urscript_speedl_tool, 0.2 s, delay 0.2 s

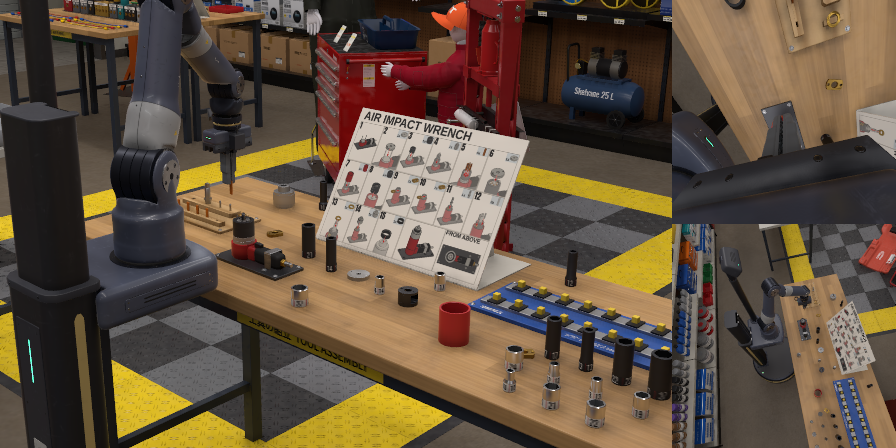R -251 662 2241, -1 100 0, 69 1 72, 2. Base. Camera 833, 0 33 95, 100 0 0

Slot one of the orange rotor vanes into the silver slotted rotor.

speedl(in_tool([-0.100, -0.050, 0.032, 0.00, 0.00, 0.00]), a=5)
rq_move(255)
set_base([0.000, 0.000, 0.00])
